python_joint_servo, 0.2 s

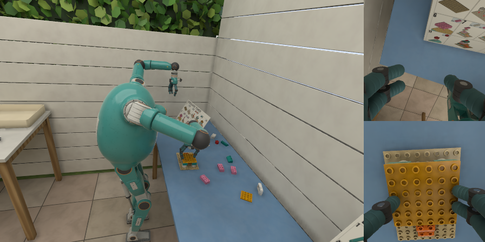R joints 73 48 -81 115 73 -78 -93, 353 -112 68, -1 0 -100, -100 6 1, 66, tips 0 -40 145, 12 43 146, -12 43 145. L joints 80 109 -65 108 -71 92 -53, 339 469 331, -1 0 -100, 30 -95 0, 50, tips 0 34 145, 12 -33 146, -12 -33 146. Torso joints 486. Base. Camera -20 -1117 827, 26 87 -42, 97 -24 9
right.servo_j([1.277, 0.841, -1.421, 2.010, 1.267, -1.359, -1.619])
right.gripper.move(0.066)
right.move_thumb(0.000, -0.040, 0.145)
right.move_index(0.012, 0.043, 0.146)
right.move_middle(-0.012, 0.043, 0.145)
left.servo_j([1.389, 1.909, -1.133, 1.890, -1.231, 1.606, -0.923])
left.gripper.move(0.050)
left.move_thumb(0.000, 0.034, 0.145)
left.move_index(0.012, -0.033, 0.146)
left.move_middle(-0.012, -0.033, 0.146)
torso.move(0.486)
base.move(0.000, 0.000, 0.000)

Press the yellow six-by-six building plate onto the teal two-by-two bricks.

right.servo_j([1.261, 0.830, -1.436, 1.990, 1.241, -1.342, -1.624])
right.gripper.move(0.051)
right.move_thumb(0.000, -0.023, 0.143)
right.move_index(0.012, 0.030, 0.145)
right.move_middle(-0.012, 0.029, 0.145)
left.servo_j([1.393, 1.910, -1.129, 1.888, -1.230, 1.609, -0.924])
torso.move(0.485)
